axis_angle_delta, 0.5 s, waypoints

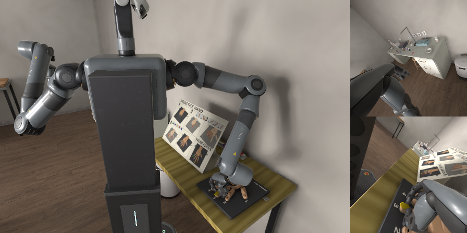R -83 -373 30, 4 -7 -100, 94 34 1, 3, tips 17 31 108, 25 56 110, 6 45 64, -14 43 57. L 374 450 440, 0 0 -100, -100 0 0, 96, tips 17 13 122, 29 -106 123, 6 -107 125, -18 -107 121. Base. Camera -716 -105 716, 91 -9 -42, -10 -99 0

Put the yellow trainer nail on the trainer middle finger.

right position: 0.0 0.0 -0.4; gripper: 0.0; thumb: 0.2 1.2 -0.6; index: 0.0 -1.0 -0.6; middle: 0.0 0.0 0.0; ring: 0.0 0.0 0.0
base: 0.0 0.0 0.0
